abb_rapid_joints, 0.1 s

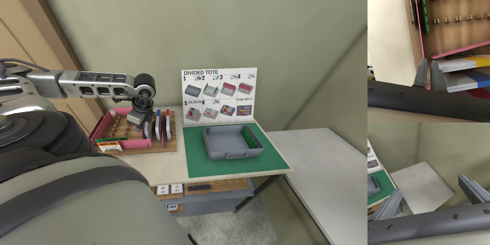R joints 19 110 36 117 -77 76 9, 377 -330 559, 87 4 -50, 27 -88 39, 110. L joints 87 96 -99 131 -107 100 152, 247 438 133, -16 31 -94, 89 45 -1, 8. Torso joints 445. Base. Head 42 43. Camera 102 55 502, 55 49 -68, 67 -75 0
T_ROB_R: MoveAbsJ [19.2,110.3,36.0,116.6,-77.2,75.7,9.1], vmax, fine, tool0;
T_ROB_R: g_MoveTo 110.0;
T_ROB_L: MoveAbsJ [87.2,96.2,-98.6,130.9,-106.6,99.7,151.7], vmax, fine, tool0;
T_ROB_L: g_MoveTo 8.2;
Set_torso [445.4];
Set_base [0.0,0.0,0.0];
Set_head [41.8,42.9];

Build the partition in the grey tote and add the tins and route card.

T_ROB_R: MoveAbsJ [19.0,110.6,36.1,116.3,-77.0,75.6,9.0], vmax, fine, tool0;
T_ROB_L: MoveAbsJ [85.9,105.9,-98.4,128.9,-107.5,98.1,148.4], vmax, fine, tool0;
T_ROB_L: g_MoveTo 9.1;
Set_torso [444.2];
Set_base [-0.4,0.0,0.0];
Set_head [41.6,42.9];
